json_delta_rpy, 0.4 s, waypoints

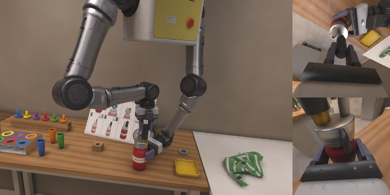R -15 79 82, -9 99 -8, 100 9 0, 73. L -31 79 220, -1 0 -100, -41 -91 0, 30. Base. Camera -625 607 606, 72 -63 -29, -64 -77 7

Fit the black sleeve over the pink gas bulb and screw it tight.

{"right": {"position": {"x": 0.3, "y": 0.7, "z": 0.2}, "rotation": {"roll": -0.2, "pitch": -0.2, "yaw": 0.0}, "grip": 0.64}, "left": {"position": {"x": 0.6, "y": 0.4, "z": -0.3}, "rotation": {"roll": -0.1, "pitch": -0.2, "yaw": -54.6}, "grip": 0.20}}
